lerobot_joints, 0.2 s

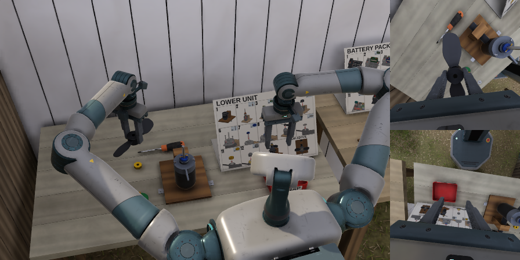R joints 121 45 -99 125 -65 88 -96, 456 -195 1107, 0 0 -100, 10 100 0, 66. L joints 116 39 -112 85 -70 87 -4, 669 289 1077, -1 0 -100, -71 -70 1, 46. Torso joints 685. Camera -557 356 2287, 69 -17 -70, -27 -96 -3
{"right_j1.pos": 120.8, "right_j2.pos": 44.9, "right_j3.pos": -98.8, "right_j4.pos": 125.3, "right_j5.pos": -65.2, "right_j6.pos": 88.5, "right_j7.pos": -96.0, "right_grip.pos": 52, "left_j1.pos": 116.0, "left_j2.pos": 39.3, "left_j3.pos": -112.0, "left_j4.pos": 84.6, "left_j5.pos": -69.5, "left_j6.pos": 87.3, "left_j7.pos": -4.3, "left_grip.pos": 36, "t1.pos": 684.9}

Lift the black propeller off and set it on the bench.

{"right_j1.pos": 120.8, "right_j2.pos": 44.9, "right_j3.pos": -98.8, "right_j4.pos": 125.3, "right_j5.pos": -65.1, "right_j6.pos": 88.5, "right_j7.pos": -96.0, "right_grip.pos": 52, "left_j1.pos": 111.5, "left_j2.pos": 40.5, "left_j3.pos": -114.7, "left_j4.pos": 82.0, "left_j5.pos": -72.6, "left_j6.pos": 82.4, "left_j7.pos": 6.0, "left_grip.pos": 28, "t1.pos": 684.9}
